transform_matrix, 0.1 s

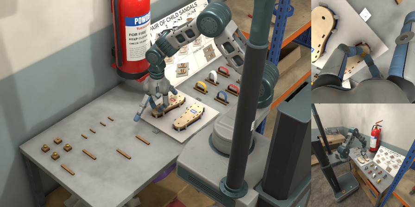R 461 -61 55, 0 0 -100, 100 -1 0, 10, tips 0 -14 157, 119 0 143, 0 15 158, -116 0 145. Base. Camera -504 1022 1263, 52 -58 -63, -74 -67 0
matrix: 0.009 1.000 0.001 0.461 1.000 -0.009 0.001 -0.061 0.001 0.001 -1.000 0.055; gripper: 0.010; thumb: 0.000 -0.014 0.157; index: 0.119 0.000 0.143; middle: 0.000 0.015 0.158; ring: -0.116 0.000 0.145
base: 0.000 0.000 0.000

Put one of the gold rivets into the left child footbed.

matrix: 0.009 1.000 0.001 0.461 1.000 -0.009 0.001 -0.061 0.001 0.001 -1.000 0.056; gripper: 0.000; thumb: 0.000 -0.013 0.157; middle: 0.000 0.012 0.157; ring: -0.116 0.000 0.144
